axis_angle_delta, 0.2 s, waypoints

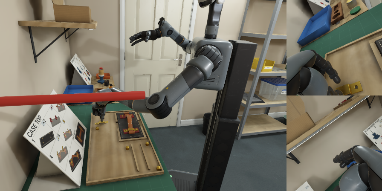R 461 -118 1330, 35 85 -40, 91 -40 -5, 96, tips 17 -13 122, 29 106 123, 6 107 125, -18 107 121. L 638 115 865, 0 0 -100, -72 70 0, 4, tips 17 -31 124, 25 -61 125, 6 -43 75, -13 -40 66. Base. Camera 218 1036 1440, 15 -91 -38, -98 -19 5

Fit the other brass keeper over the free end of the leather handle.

right position: 0.0 0.0 0.0
left position: 0.0 0.2 -0.6; rotation: 0.00 0.01 1.00 1.0; gripper: 0.5; thumb: 0.0 0.0 -0.1; index: 0.0 0.0 0.0; middle: 0.0 0.0 0.0; ring: 0.0 0.0 0.0
base: 0.0 0.0 0.0
